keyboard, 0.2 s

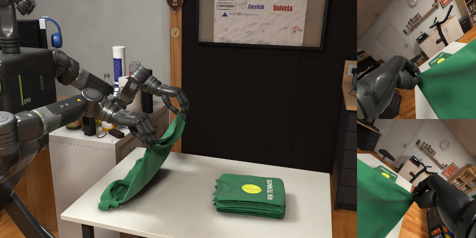R -91 471 1159, 46 88 -11, 85 -48 -22, 0, tips 16 46 121, 21 57 126, 4 53 124, -12 51 122, -28 52 110. L 9 471 1451, 43 88 -19, -81 47 35, 0, tips 17 -46 121, 23 -58 126, 4 -56 125, -12 -51 122, -28 -53 109. Base. Camera 1531, 0 32 95, 100 0 0

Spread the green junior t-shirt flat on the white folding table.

R> r21 w2 k1 q1 l2 L> r21 w3 k1 l2
